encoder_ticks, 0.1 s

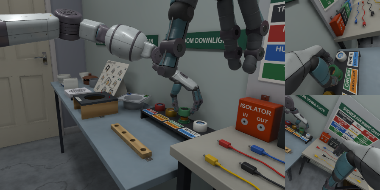R joints 41 109 10 132 91 -65 48, 551 -369 356, 0 0 -100, 100 0 0, 119, tips 21 -14 152, 30 130 154, 6 130 155. L joints 134 29 -118 78 112 -34 -9, 898 40 108, 1 0 -100, -65 76 -1, 45, tips 21 -23 153, 29 -89 154, 6 -89 154. Torso joints 382. Base. Camera 332 -561 379, 49 83 -25, 86 -50 1
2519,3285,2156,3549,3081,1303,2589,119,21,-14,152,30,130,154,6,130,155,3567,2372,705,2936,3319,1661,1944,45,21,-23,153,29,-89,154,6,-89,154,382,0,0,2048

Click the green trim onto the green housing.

2519,3285,2156,3549,3080,1303,2589,119,21,-14,152,30,130,154,6,130,155,3565,2373,701,2939,3310,1671,1949,30,25,-59,143,29,-67,148,6,-77,151,382,0,0,2048
